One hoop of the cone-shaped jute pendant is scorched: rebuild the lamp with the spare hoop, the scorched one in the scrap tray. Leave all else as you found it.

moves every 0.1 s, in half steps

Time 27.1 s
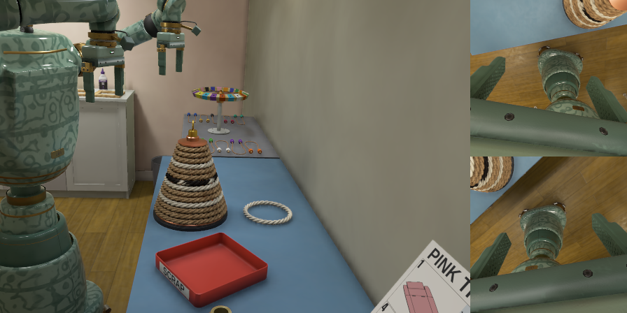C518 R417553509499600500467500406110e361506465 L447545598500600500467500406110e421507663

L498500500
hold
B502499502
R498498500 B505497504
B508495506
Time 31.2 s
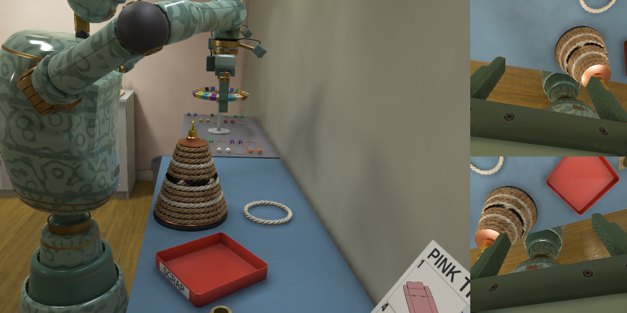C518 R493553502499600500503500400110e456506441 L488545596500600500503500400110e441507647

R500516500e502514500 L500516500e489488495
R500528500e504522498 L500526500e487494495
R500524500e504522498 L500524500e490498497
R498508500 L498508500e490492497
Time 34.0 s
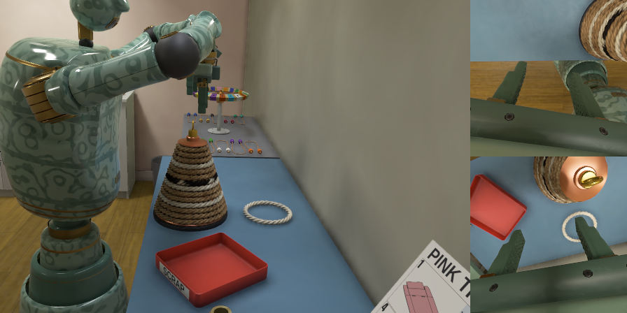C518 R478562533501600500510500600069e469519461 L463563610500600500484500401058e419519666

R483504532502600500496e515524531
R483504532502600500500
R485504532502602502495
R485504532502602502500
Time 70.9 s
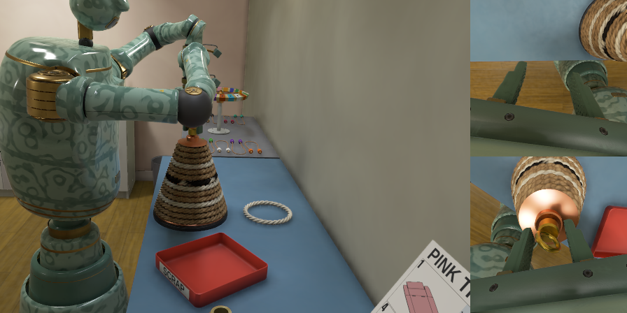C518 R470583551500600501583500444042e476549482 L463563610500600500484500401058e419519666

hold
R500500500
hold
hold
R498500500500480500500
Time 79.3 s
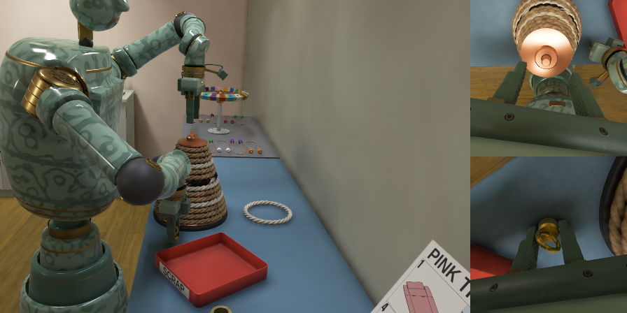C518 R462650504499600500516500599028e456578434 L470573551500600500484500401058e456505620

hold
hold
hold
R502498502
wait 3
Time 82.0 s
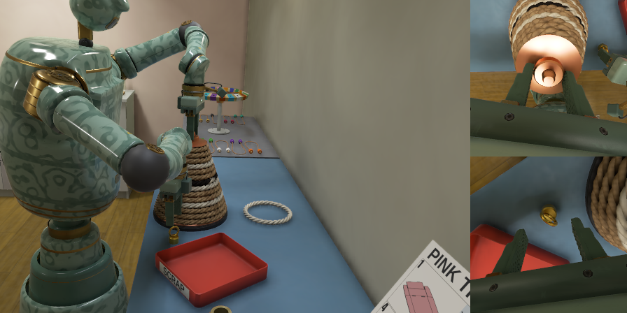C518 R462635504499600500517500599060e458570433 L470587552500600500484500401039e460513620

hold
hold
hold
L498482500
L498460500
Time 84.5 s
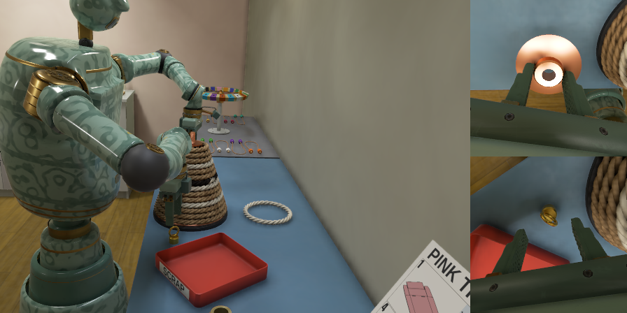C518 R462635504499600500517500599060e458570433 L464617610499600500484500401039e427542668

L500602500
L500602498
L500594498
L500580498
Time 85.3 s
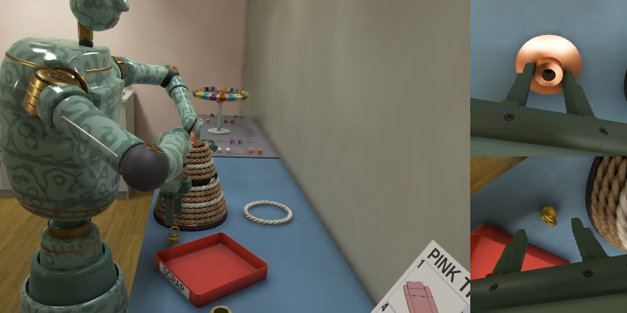C518 R462635504499600500517500599060e458570433 L464648610500600500484500401039e434556664

hold
hold
L500498500500500500525
hold
hold
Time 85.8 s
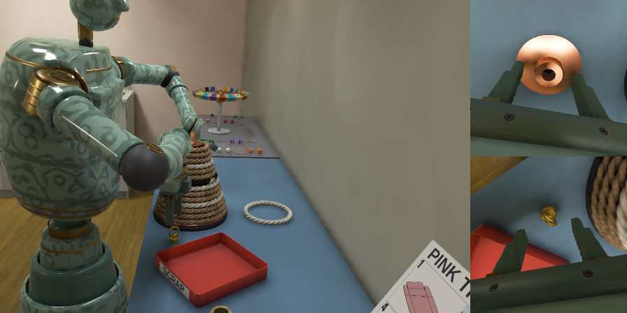C518 R462635504499600500517500599060e458570433 L464648610500600500484500401064e434556664

hold
R500498500500498500504 L500490500
R500494500 L500472500
R502484504500510502511 L499446492500508498510
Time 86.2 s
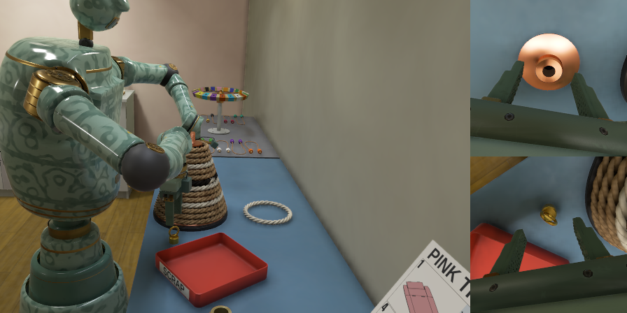C518 R462634504499600500517500599075e458570433 L464643609500600500484500401067e433554664

R507470509503526506500 L500422480499524494500e493460509
R514454521505550510512 L502412462497550488512
R523442534508576515500 L504416441492578485500
R530436543514592519513 L505420427488594483513
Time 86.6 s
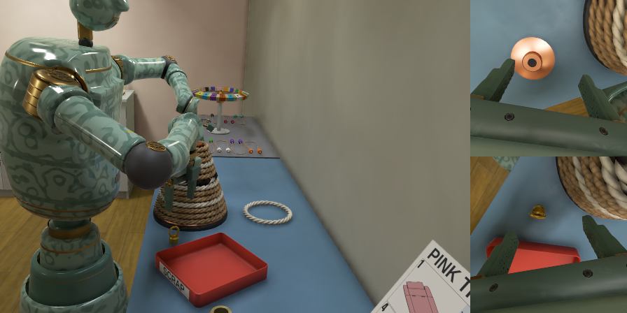C518 R467623510491599507559500581099e460569435 L465625599509599493442500419099e432547665

R535432547518598518500 L504422419484600483500
R533436547519592514509 L500430420483594486509
R529446547519582510500 L499440426481582490500
R521470550515560507500 L501462430485560495500
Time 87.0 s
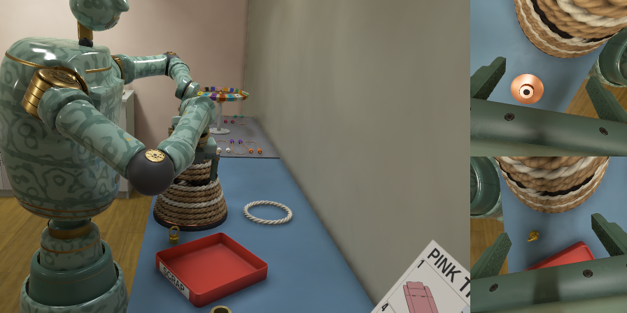C518 R473610521492596526596500527109e460574438 L465610582507596475404500472109e435543663

R507498556508534501500 L505494433492534497500
R499514548504514500500 L507514447496516498500
R495520533502504500500 L503520466
R496518520500500500493 L502518478498500500493e520504482
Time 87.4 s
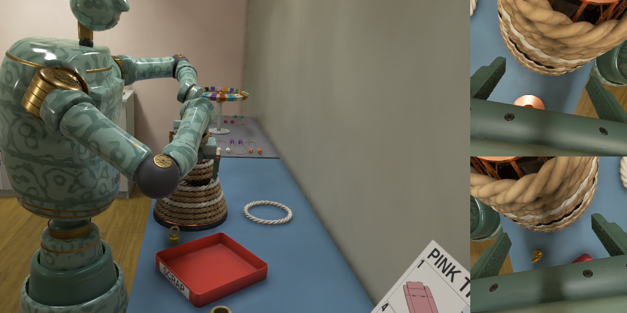C518 R474613530494596529599501517109e462579445 L466613572505596472401500484109e445544656

R496514519 L502514480
R496508520 L504508480
R494502523 L502504480
R496500517502500498486 L500498484500500500486
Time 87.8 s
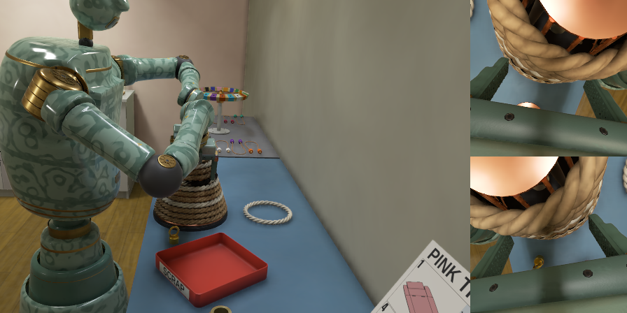C518 R473615534494596529599501517102e463580450 L467615568505596472401500484102e449545652

hold
L501498486
hold
hold
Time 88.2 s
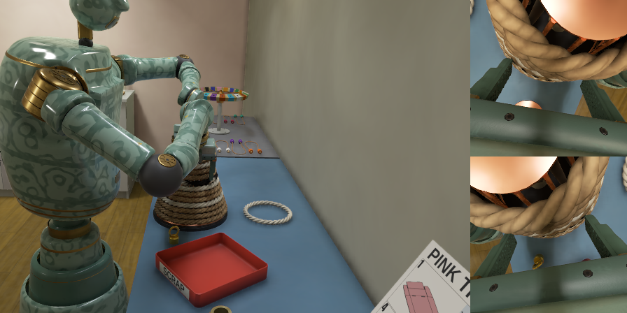C518 R473615533495596527599501516093e463580449 L467615569504596474401500483093e450544652

R497498512504500500505 L501498488496500498505
hold
hold
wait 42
R497494512 L499492488
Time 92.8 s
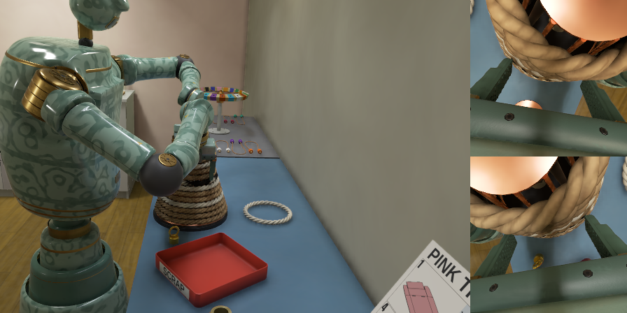C518 R473615533495596527599500516093e463580450 L467615569504596474401500483093e450544651

R497488512 L499486488
R497486512 L499484488494500499500
R495490513
hold
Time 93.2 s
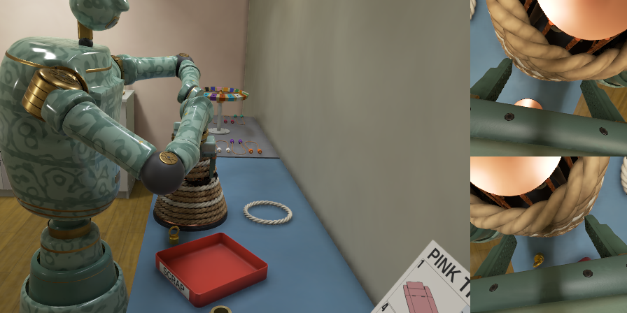C518 R473613533495596527599500516092e464579450 L467613569504596474401500483093e449543652

hold
hold
R497488512 L501486486
R497474512 L501472486
R495458513506498501500 L499456486
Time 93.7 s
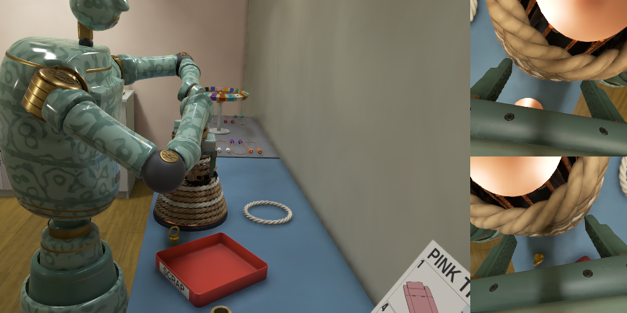C518 R473611533495596527599500516092e464577450 L467611569504596474401500483093e449541652

R495442513 L499440486494498499500
R495428515 L499426486
R497418512506498499500 L501416486
R501416510506496501500 L504414481494498499500
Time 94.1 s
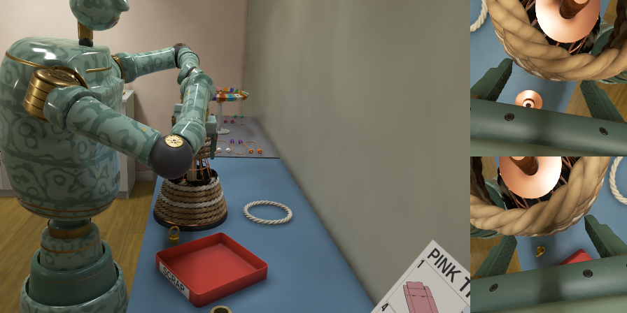C518 R473596533495596527599500517092e468568452 L467596569505597474402500482092e447532652

R509420505 L512418477
R520430498 L523430470
R529444491506496501500 L532444463492498497500
R542460482 L546458453
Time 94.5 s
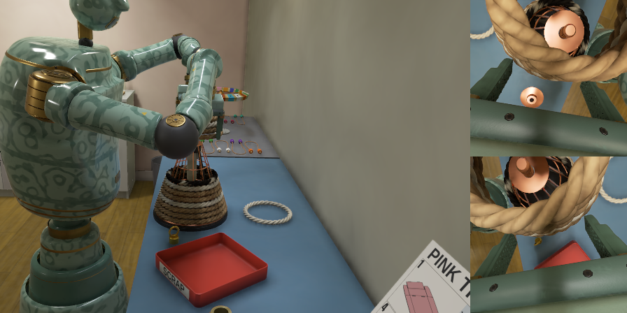C518 R479581530494596527598501519092e471558451 L472581566504597474402499481092e448524648

R552472475 L557468444494498497500
R559484468506496499500 L564480439
R565494465 L568490435492498497500
R565502465504496502500 L568498435492498497500
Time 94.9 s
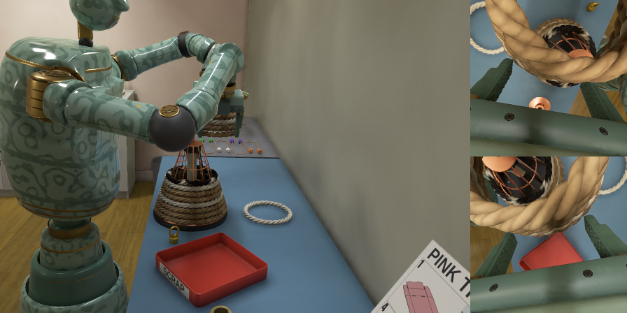C518 R492577521494596527598500520092e469553445 L485578556505597475402499480092e456522637

R565504467 L570502435
R565510467 L570506435494498497500
R563516468506496499500 L568512435
R561524470 L564520435492496497500
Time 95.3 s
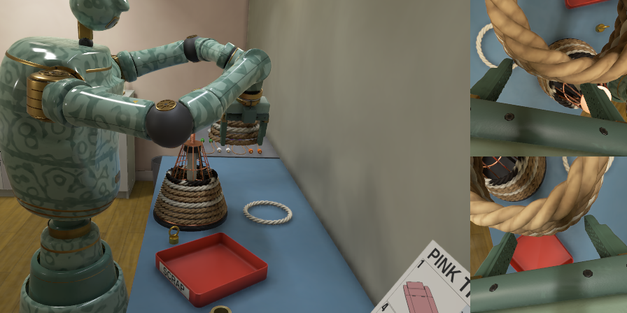C518 R508580510494596527598501522092e468550443 L501580546505597475402499478092e464525623

R560530472 L562528436e526526435
R556538476504496500500 L558536440492496497500
R552546479 L555544442
R545556484506496501500 L547552447
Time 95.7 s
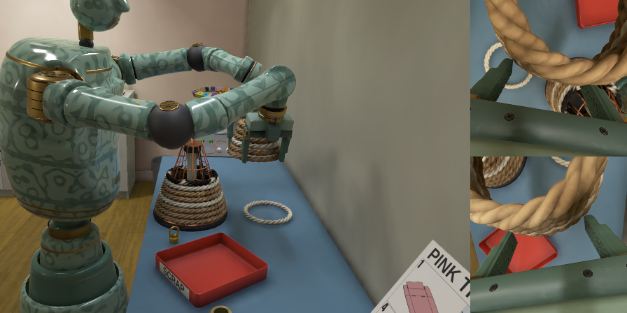C518 R522589500493596526597500523091e469551444 L514589536505597475403499476092e469532609

R539564488 L541560450492496497500
R532570495 L534566454
R524574500504498500500 L528570461494498497500
R519578504 L521574464494498497500
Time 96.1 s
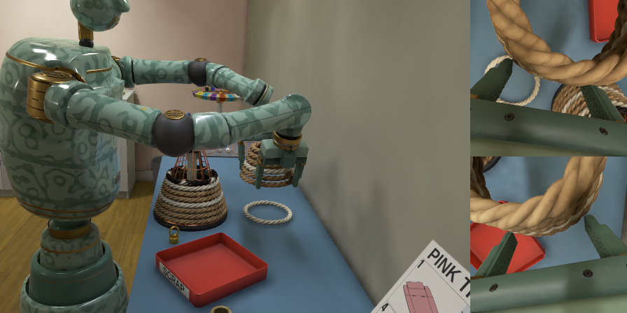C518 R530602495493596527597500525091e470557448 L521603531506597475403499475092e472544598

R513580509506496501500 L515576468494496497500
R507584513 L509580471
R502584516506498501500 L504580476492498497500e494548477
R498584518 L500580478492498497500
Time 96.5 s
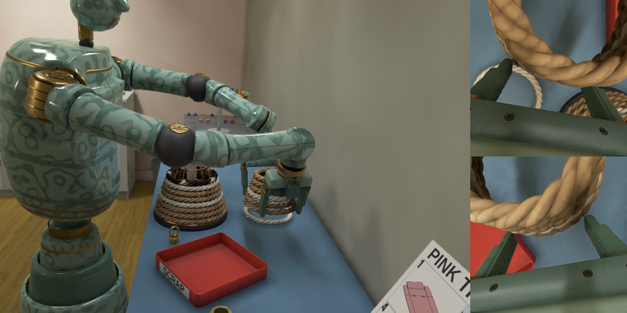C518 R534621493492596526596500527091e470565453 L525621528506597475404499473092e471555592

R496584520506498501500 L498580480494498497500
R494584523 L498580480
R494578523504498502500 L498574480494498497500
R496566522 L496562480
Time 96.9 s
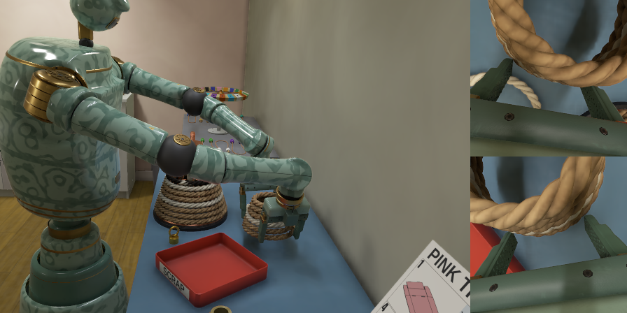C518 R534642492492596526596500529091e470572461 L525642528507597475404500471092e468567586

R494552523 L496548480
R494534523 L498532480
R494520523 L498518480
R494508523 L498506480
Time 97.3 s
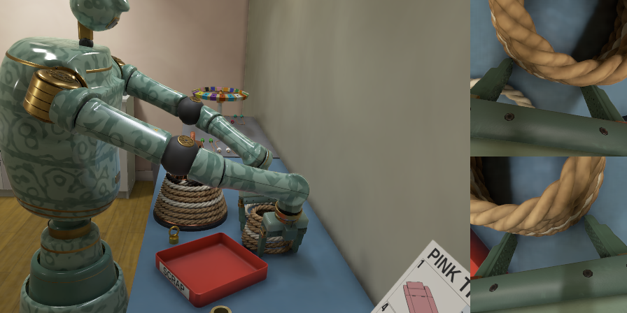C518 R534651492492596525596500529091e470575470 L525651528507596475404500471092e465572581

hold
hold
R495498513 L495496488494500499500
R497498506508500503512 L494496497494500499511
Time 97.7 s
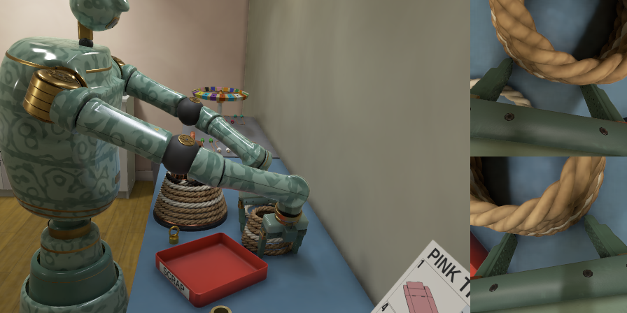C518 R534651492492596526596500529091e471574472 L525651528508596474405500470091e465573582

R498496504 L494496501
R500494496502502502506 L495496507496502498520
R501486490e500500482 L497488508
R503474492e498500458 L497474508500500500500e511476525
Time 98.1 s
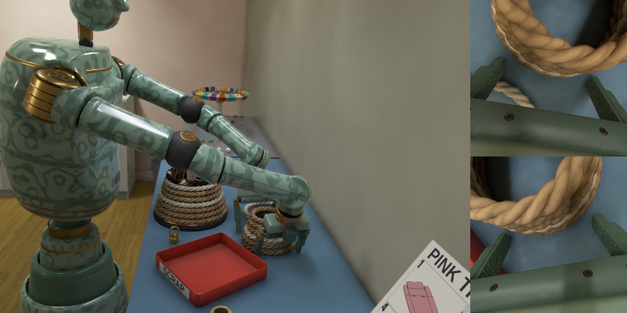C518 R534650492491596528596501529110e471573473 L524650529509596472404500471110e467572587

R503446492 L497446506e515458531
R499418494 L497420506e518446536
R496404496 L497404506e517440534
R496400496 L498400504e513438531
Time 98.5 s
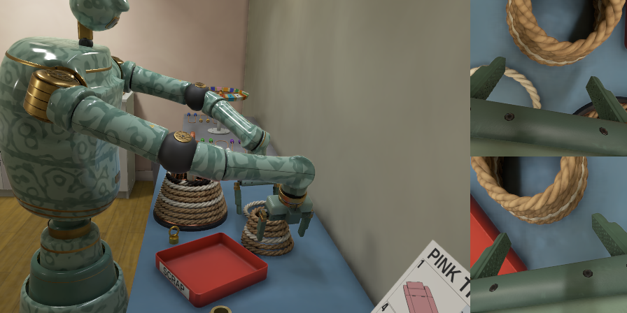C518 R535634491491596528596500529110e470569459 L523634530509596472404500471110e470560595

R498396498 L498396502e508438523
R500398498 L498396502e504440520
R498396496 L498396504e502440516
R498398496 L496398502
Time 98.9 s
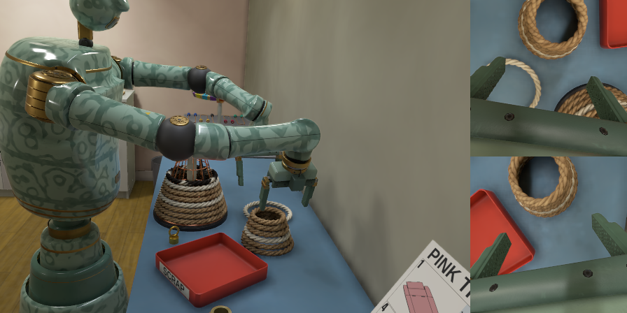C518 R535612490491596528596500529110e471559452 L523612531509596472404500471110e471547599

R500398498 L498398502
R498398498 L498398502
R498400498 L498400502
R498406498 L496406502
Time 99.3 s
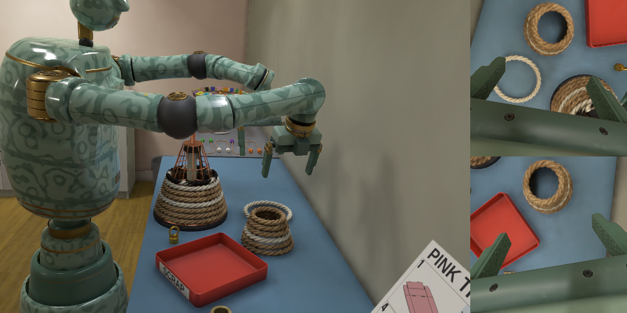C518 R535589489491595528596500529110e472546452 L523589531509596472404500471110e471535601

R500426498 L498426502e493456493
R500450498 L498450502
R500476500 L498476500
R498492500
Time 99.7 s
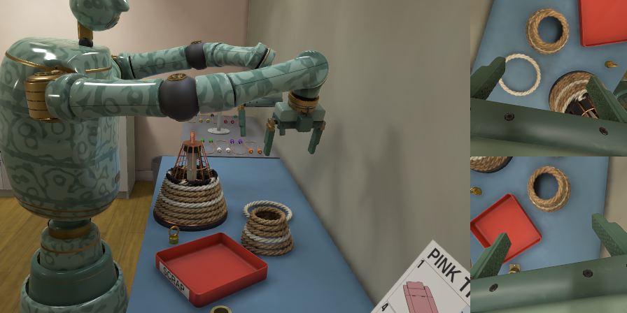C518 R535577489491595529596500529110e472539454 L523577531509596472404500471110e469528600

hold
L500498500
hold
hold
B496495497
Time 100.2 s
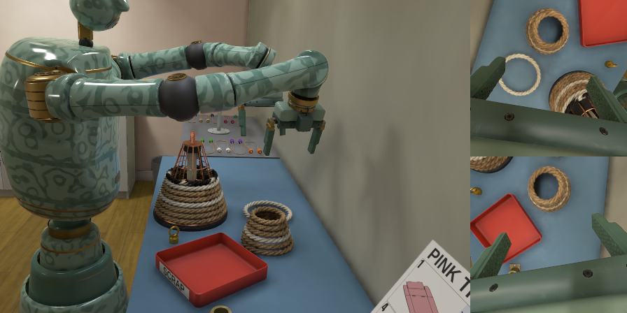C518 R535577489491595529596501529110e472539454 L523577531508596472404500471110e469528600

B489486492
B482478488
B477472485
B474469483
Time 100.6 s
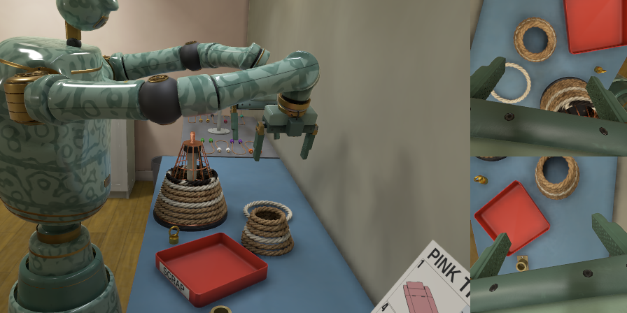C518 R527577474492595529597501525110e462538441 L516577517507596472403500474110e465528588

B474469483
B478473485
B483479489
R502500504 B490488494
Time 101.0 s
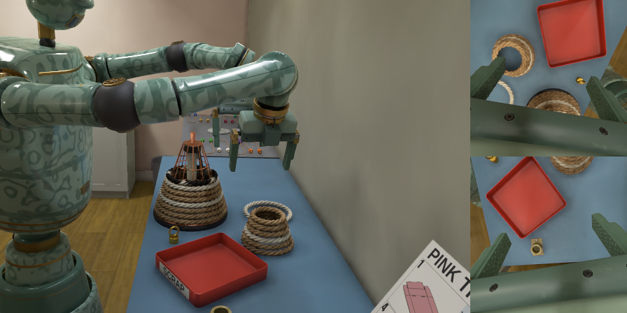C518 R514577455493595529598500521110e448539425 L505577498506596472402500478110e457528571

hold
hold
hold
hold
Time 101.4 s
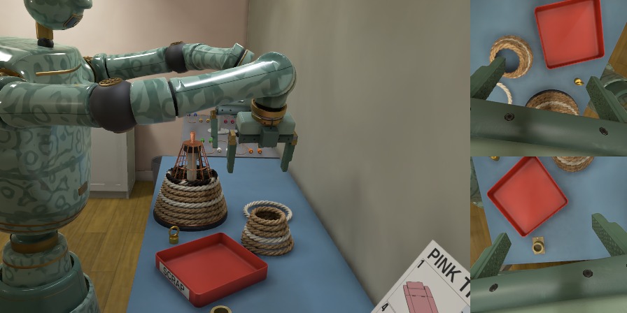C518 R514578455493595529598501521110e447539425 L505577498506596471402500479110e457528570

hold
hold
hold
hold
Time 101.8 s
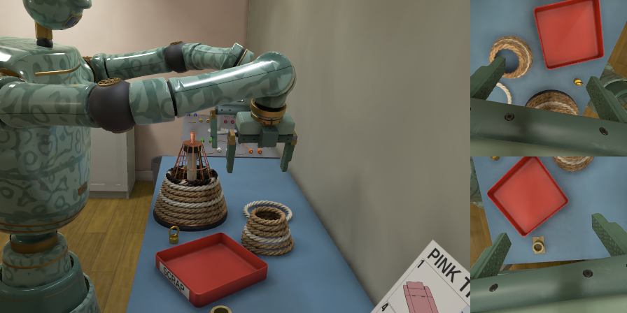C518 R513577454493595529598501521110e447539424 L504577498506596472402500479110e457528570

hold
R489500515498500498500 L491498515
R481500534 L481498534502500500500
R469500555496500498500 L470498559502502500500
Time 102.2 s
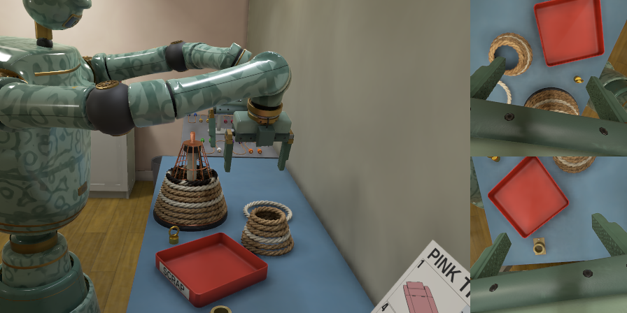C518 R512578458494596528598500521110e447540423 L502577501506596472402500479110e456527575

R457500575496502498500 L461498576504502502500
R452498585496502500500 L458498587504502502500
R450498587498502500500 L457498589504504502500
R450498587498502500500 L455498591506504501500
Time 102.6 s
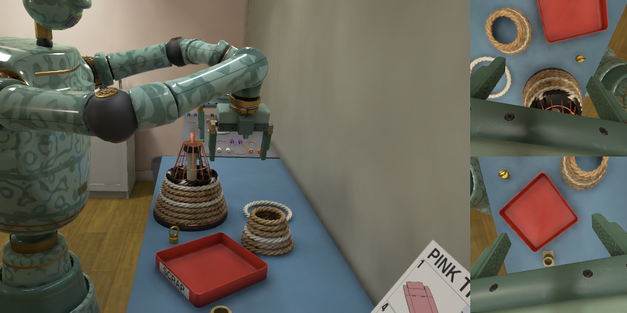C518 R503578473495597525598500520110e447543422 L495577516506596474402501480110e453526595

R452498587496502500500 L455500591506502501500
R452500587496502500500 L455500589504502502500e462490578
R452500587496502500500 L457498589504502504500
R452498587496502498500 L457498591506502503500
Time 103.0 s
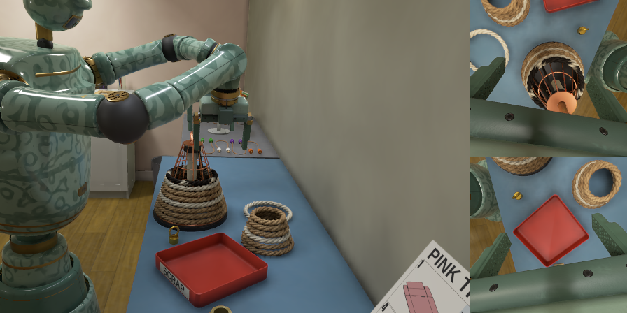C518 R492578495496598522598500517110e450545430 L484577538505597477402501482110e445524613

R452496587 L457498591506502501500
R450498587498502500500 L455498589506504501500
R452500585496502500500 L455498589
R454500583496502500500 L457500589506502501500
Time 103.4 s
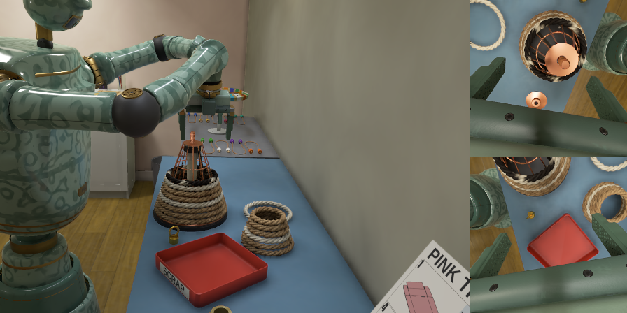C518 R481577514497598519599500516110e453545442 L474577558504598480401501484110e432526629

R456498581496502498500 L460500584506502503500
R466498562 L468498563
R476500539e500506536 L478498542504502502500
R488500517e500508522 L490500519
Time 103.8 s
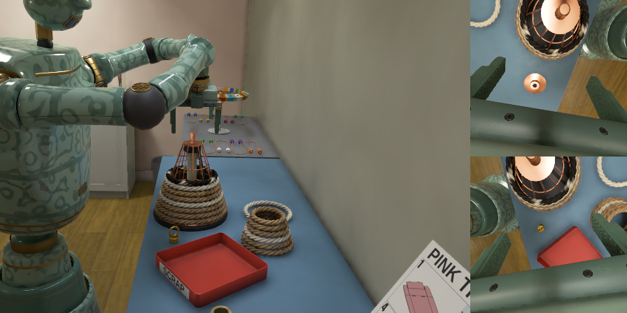C518 R474577528498599516599500515110e453545454 L467577572503599483401500485110e422529638

R496498504500500500500 L496500504
hold
hold
hold
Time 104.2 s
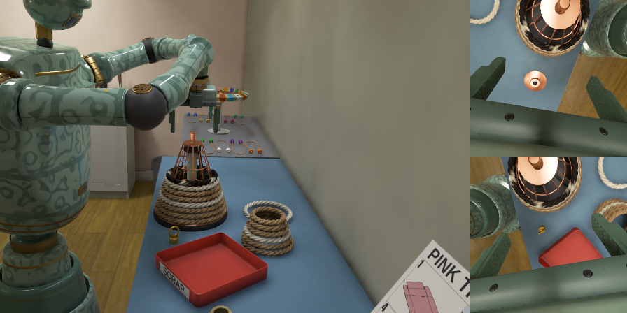C518 R473577529498599516599500515110e453545455 L467577573502599484401500485110e421529638

R500500498
hold
R500502498 L498498500
hold
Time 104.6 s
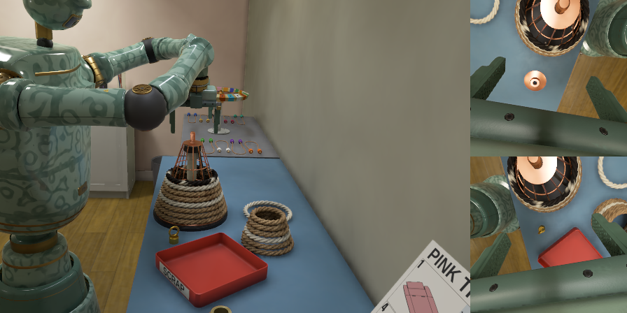C518 R473578529498599516599500515110e453545454 L467577573502599484401500485110e421529638

hold
hold
R500514500 L502516500
R500534500500500502500 L502538500
R500560500 L500562500
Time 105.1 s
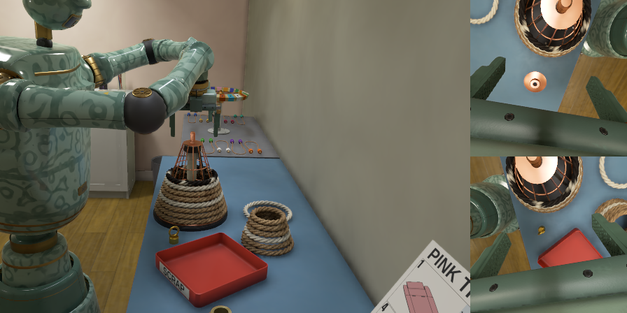C518 R473581529497599516599500515110e453548454 L467581573502599484401500485110e422531639

R500582502 L500582500
R500594502 L498594500
R500594500 L498594500
R500592500 L498590500e504532502
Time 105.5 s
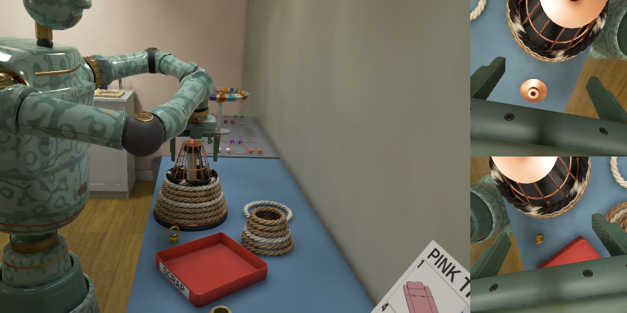C518 R474601529497599516599501515110e452561453 L467601573502599484401500485110e423540639

R500586500 L498584500e506528499
R500570502 L498568498e506528497
R498550504 L499550494e508522495
R497528512 L501530488498498498500e509512493
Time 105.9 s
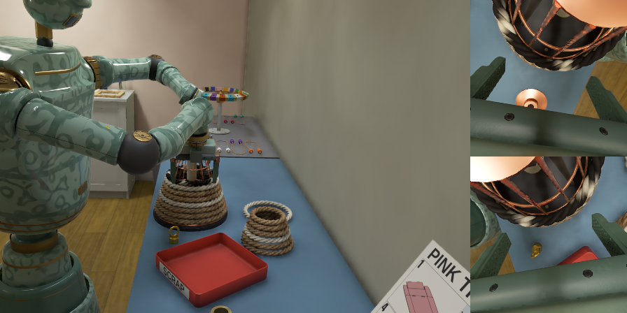C518 R474617530497599516599501515110e449570454 L467616572502599484401500485110e425545638

R496516519 L500516480e515502490
R496506522 L502504478500500500500e519502486
R496500520 L502500480e517498488
L501498486e509498493
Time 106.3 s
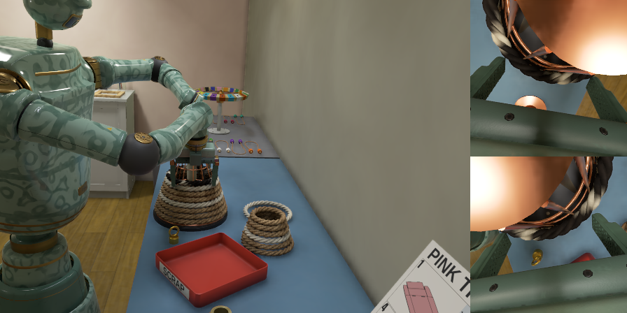C518 R473620533497599515599501515110e449571457 L467619569503599485401500486110e428546636

R495496513502502500491 L499498486498498500491
hold
L499498488
hold
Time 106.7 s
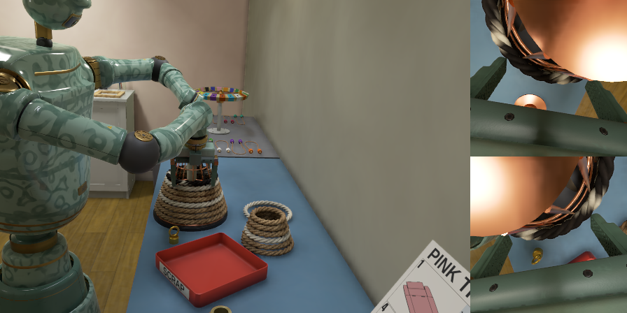C518 R473620533497599514599501515106e449570458 L467619569502599486401500485107e429545636

R497496514506500499500
hold
R495496515506500499505 L499498486494500499504
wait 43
R495494513 L501494486
R495486513 L501486486
